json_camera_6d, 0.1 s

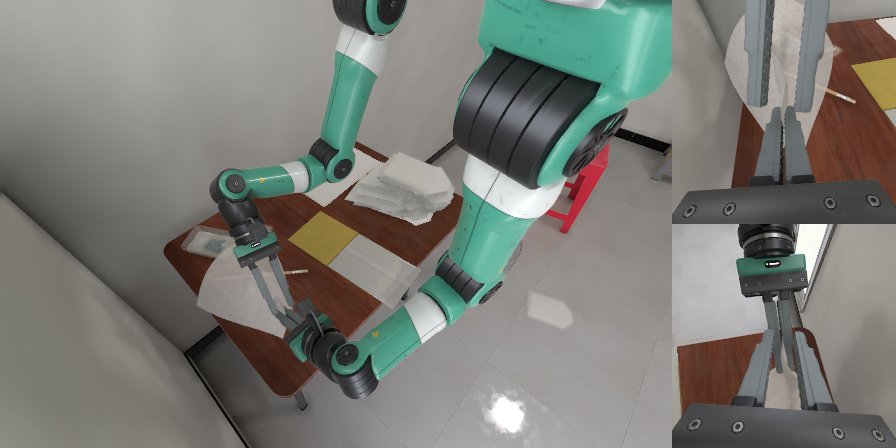R -107 156 612, 38 92 11, -86 39 -32, 23. L -117 187 660, -60 -13 79, 71 -54 45, 2. Base. Camera 1456, -2 -66 -75
{"right": {"position": [-0.107, 0.156, 0.612], "rotation": [0.333, -0.025, -0.943, -0.865, 0.391, -0.315], "gripper": 0.023}, "left": {"position": [-0.117, 0.187, 0.660], "rotation": [-0.369, -0.833, -0.414, 0.712, -0.539, 0.450], "gripper": 0.002}, "base": [0.000, 0.000, 0.000]}

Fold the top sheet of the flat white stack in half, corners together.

{"right": {"position": [-0.107, 0.157, 0.612], "rotation": [0.335, -0.026, -0.942, -0.863, 0.393, -0.318], "gripper": 0.028}, "left": {"position": [-0.117, 0.187, 0.660], "rotation": [-0.369, -0.833, -0.413, 0.712, -0.539, 0.450], "gripper": 0.005}, "base": [0.000, 0.000, 0.000]}
